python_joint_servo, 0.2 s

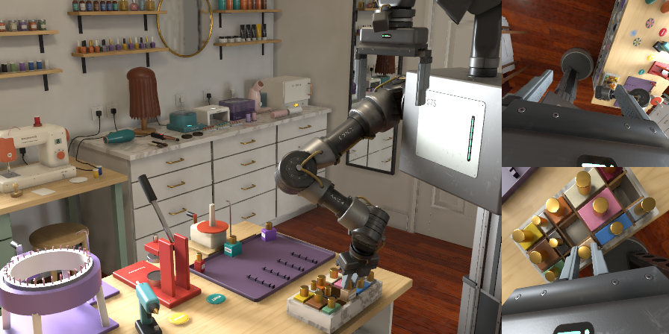R joints 67 -1 -147 122 -75 -35 131, 219 -253 101, 2 -38 -92, -100 -4 0, 21. L joints 161 16 -122 105 -65 63 -160, 400 149 724, 0 0 -100, 45 -89 0, 110. Torso joints 914. Base. Camera 981 988 881, -33 -90 -28, -94 35 -1
right.servo_j([1.162, -0.020, -2.557, 2.124, -1.304, -0.611, 2.295])
right.gripper.move(0.021)
left.servo_j([2.807, 0.276, -2.131, 1.831, -1.142, 1.098, -2.792])
left.gripper.move(0.110)
torso.move(0.914)
base.move(0.000, 0.000, 0.000)

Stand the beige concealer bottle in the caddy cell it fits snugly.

right.servo_j([1.129, -0.004, -2.563, 2.062, -1.279, -0.629, 2.234])
right.gripper.move(0.000)
